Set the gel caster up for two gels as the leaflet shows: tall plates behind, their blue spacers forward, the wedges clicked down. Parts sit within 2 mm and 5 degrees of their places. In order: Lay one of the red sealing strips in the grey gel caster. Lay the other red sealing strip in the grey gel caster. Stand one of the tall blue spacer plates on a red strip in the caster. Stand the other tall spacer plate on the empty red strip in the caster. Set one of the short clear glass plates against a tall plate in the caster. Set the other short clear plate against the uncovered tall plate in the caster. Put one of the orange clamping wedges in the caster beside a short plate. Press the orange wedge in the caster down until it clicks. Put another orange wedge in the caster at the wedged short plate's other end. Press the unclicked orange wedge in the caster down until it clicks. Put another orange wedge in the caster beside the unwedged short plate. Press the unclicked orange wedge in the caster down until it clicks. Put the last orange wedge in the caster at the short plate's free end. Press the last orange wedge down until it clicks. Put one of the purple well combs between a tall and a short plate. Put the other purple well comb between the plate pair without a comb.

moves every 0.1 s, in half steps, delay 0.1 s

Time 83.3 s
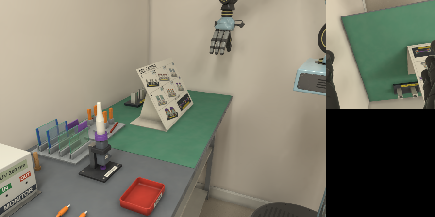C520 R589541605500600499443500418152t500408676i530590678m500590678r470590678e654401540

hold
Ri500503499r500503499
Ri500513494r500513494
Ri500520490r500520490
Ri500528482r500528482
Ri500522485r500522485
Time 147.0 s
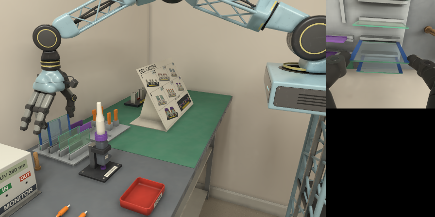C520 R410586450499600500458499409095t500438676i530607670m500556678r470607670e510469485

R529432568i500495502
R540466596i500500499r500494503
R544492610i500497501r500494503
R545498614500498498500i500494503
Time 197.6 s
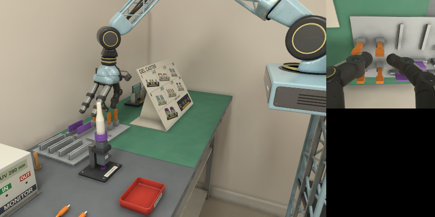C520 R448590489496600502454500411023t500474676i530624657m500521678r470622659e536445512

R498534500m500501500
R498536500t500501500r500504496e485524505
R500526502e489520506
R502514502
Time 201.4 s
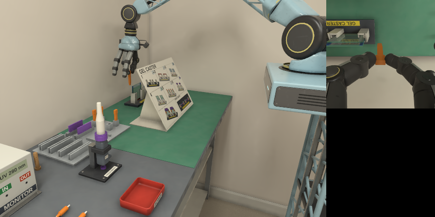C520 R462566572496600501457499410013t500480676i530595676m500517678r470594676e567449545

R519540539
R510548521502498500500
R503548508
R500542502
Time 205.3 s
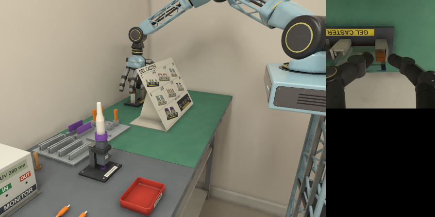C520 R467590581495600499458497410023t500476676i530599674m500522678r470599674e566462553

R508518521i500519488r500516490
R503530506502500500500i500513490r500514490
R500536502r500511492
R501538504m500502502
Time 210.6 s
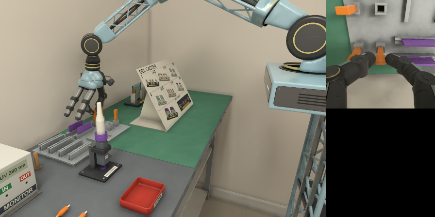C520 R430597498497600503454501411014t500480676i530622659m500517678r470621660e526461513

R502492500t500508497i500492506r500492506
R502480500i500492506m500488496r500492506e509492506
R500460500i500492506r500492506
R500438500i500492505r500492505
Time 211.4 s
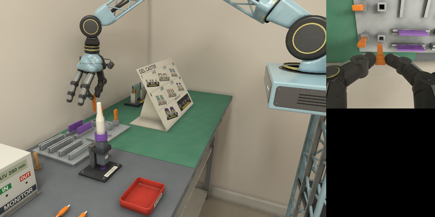C520 R431575499496600503454501411013t500480676i530603672m500517678r470603673e533449513

R539472593e550482550
R548490607498498498500
R550494609i500496502
R550496607500498500500
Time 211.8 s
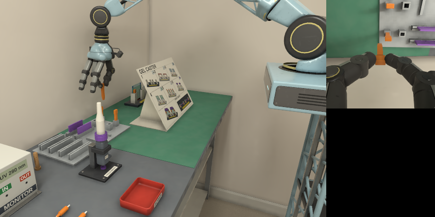C520 R439571519497600502455500411013t500480676i530597675m500517678r470599675e543446523

R548496607
R548498609
R548498609e547506548
R548498607
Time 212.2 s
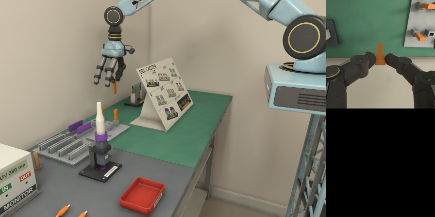C520 R447570538496600502455500411013t500480676i530594677m500517678r470599675e551445529

R548498607500498500500
R548496607
R550496607
R550496607e542514541
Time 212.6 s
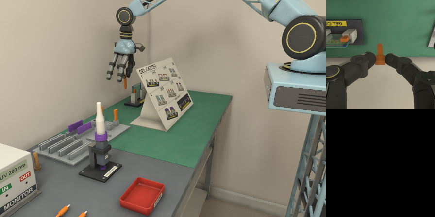C520 R458569562496600502456500410013t500480676i530594677m500517678r470599675e562447540

R548496607502498500500e542520541
R548498607e538522540
R547500605
R547502601500500500500
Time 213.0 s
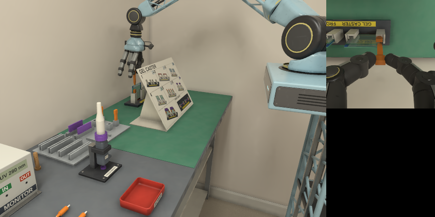C520 R468569584496600502457500410013t500480676i530594677m500517678r470599675e570451548

R540514586
R527530562
R514540534
R506544513
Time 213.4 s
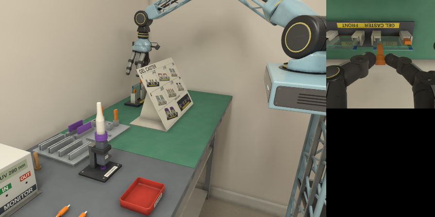C520 R474574598496600502457500410013t500480676i530594677m500517678r470599675e573457553

R503534504
hold
hold
R500498500500498500500
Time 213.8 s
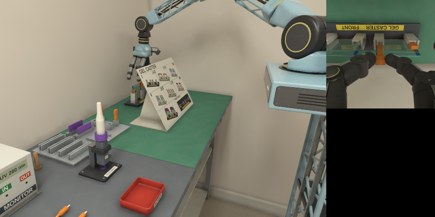C520 R474578598496600502457500410013t500480676i530594677m500517678r470599675e572459554

R500500500
hold
hold
R498504500496500501500
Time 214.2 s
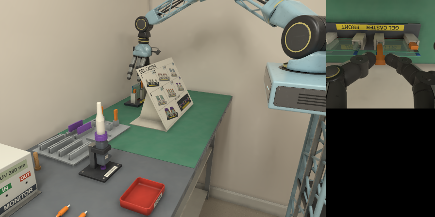C520 R474578598496600502458500409013t500480676i530594677m500517678r470599675e572459554

R496512503494500503500
R497522505
R498526502498500500500
R500534500
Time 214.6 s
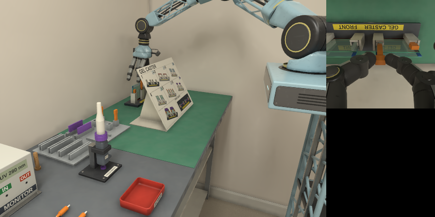C520 R474582599495600499458497409013t500480676i530594677m500517678r470599675e572463556

R500542500
R500548502
R500546498e496530511
R500540498e498526511
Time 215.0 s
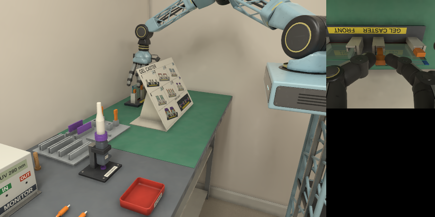C520 R474591599496600499458497409013t500480676i530594677m500517678r470599675e570468558

R500528500
R500514500
hold
hold
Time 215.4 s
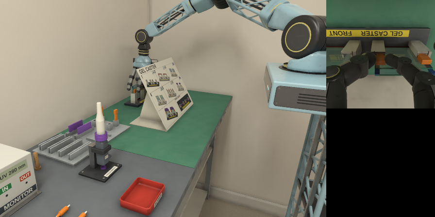C520 R473595599495600499458497409013t500480675i530594677m500517678r470599675e570470558

hold
Rt500504499m500494498
Rt500499500m500499500
Rm500501500
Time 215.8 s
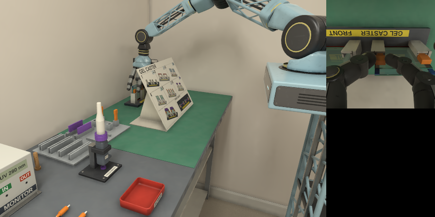C520 R473595599495600499458497409013t500480676i530594677m500517678r470599675e570470558

Rt500499500
Rt500499500m500501500
Rm500501500
Rt500497500m500503500
hold
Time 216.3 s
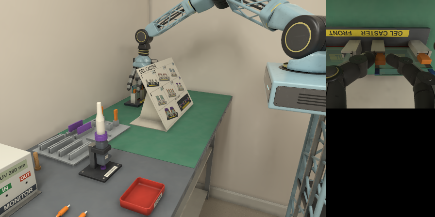C520 R473595599495600499458497409017t500478676i530594677m500519679r470599675e570470558

hold
Rt500500499
R502494500t500501500
R504484497
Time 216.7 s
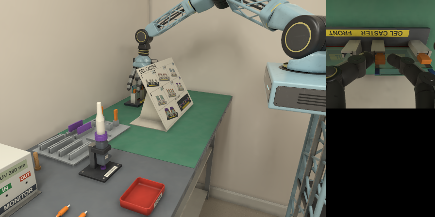C520 R473595599495600499458497409022t500476676i530594677m500521679r470599675e570470558

R507474505502500502500i500509496r500507496
R509470517504502501500t500499500i500517491r500514491
R511480526507502503500i500517490r500518488
R509498525507502503500i500515490r500517487
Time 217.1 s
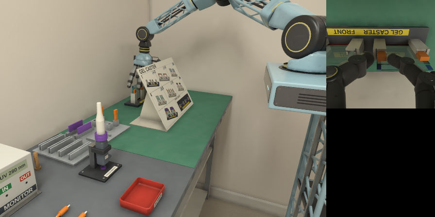C520 R475590601495600501457499410021t500477676i530606671m500521679r470608670e572466558

R507516517i500513490r500513490
R503524508i500512491
R500528502i500508493m500501500r500504496
R502534500r500501499
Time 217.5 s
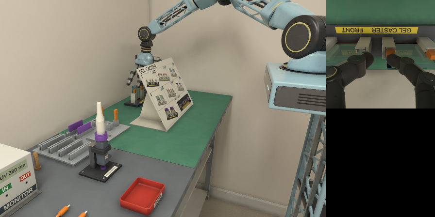C520 R476591603493600503457500410020t500476676i530622660m500519677r470623658e572467558

R502536502m500505502
Rm500507504
R507530507m500508506
Rm500509507
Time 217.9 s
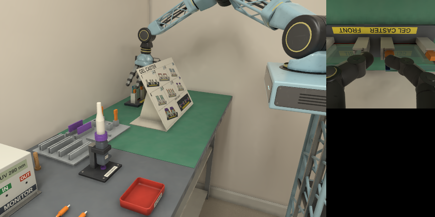C520 R475593603492600503457499410018t500476676i530624657m500517673r470624657e572468559

Rm500510508
Rm500510508
R505530503m500511509
R505528503m500512508
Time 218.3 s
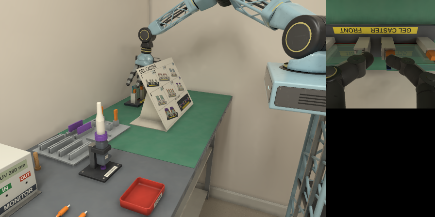C520 R475592603492600502457499410020t500476676i530624657m500519675r470624657e573468559

R502516502m500512508
R502496498m500513508
R495466483m500513507
R485442462
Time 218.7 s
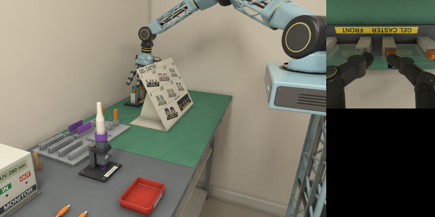C520 R476590604493600502456499410024t500476676i530624657m500524681r470624657e573465558

R470444434i500501500m500500499e486452470
R462470411502502498500m500492495e476462468
R454496401500502498500m500491495
R451502397r500501499
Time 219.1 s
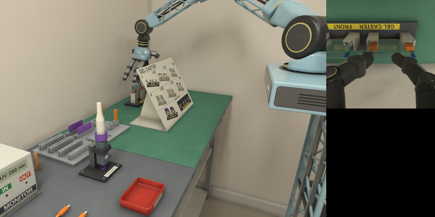C520 R470582590494600504456500410026t500476676i530625657m500526681r470624657e569457551

R453502397
R455502396m500499499
R455504396
R455506396e459492467
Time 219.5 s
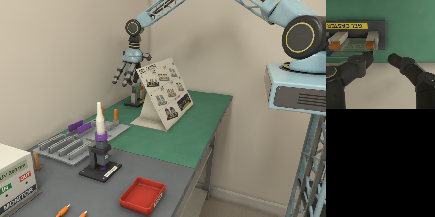C520 R461583569494600503456500410023t500476676i530625657m500522678r470625657e560453543

R453504397498502500500
R455506398
R453504399
R455504396
